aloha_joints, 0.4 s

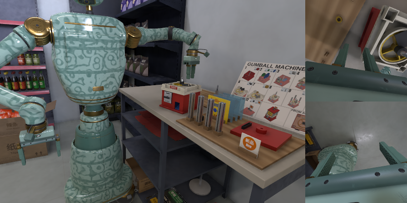R joints 33 54 -64 105 73 -85 73, 359 -293 706, 0 0 -100, 0 -100 0, 110. L joints 53 103 -54 116 122 -94 -120, 330 503 985, 1 0 -100, 28 -96 0, 36. Torso joints 323. Base. Camera 1113 -237 1143, -82 50 -29, 52 86 3
[0.930, 1.791, -0.950, 2.022, 2.137, -1.639, -2.091, 0.33, 0.584, 0.949, -1.121, 1.829, 1.277, -1.478, 1.282, 1.00, 0.323, 0.000, 0.000, 0.000]

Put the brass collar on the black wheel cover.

[0.847, 1.693, -1.038, 1.704, 2.043, -1.473, -1.930, 0.33, 0.584, 0.949, -1.121, 1.830, 1.277, -1.479, 1.283, 1.00, 0.323, 0.000, 0.000, 0.000]
